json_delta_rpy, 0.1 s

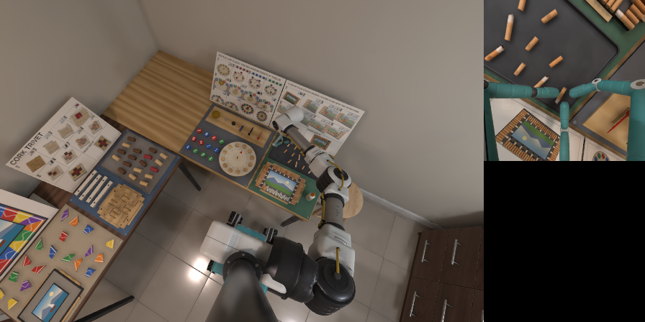R 637 29 13, -1 2 -100, -3 100 2, 18, tips 0 -16 168, 13 8 168, -13 8 168. Camera 31 18 1178, 33 14 -93, 39 -92 0

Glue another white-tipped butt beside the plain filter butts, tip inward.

{"arm": {"position": {"x": 1.2, "y": -0.4, "z": -0.9}}}
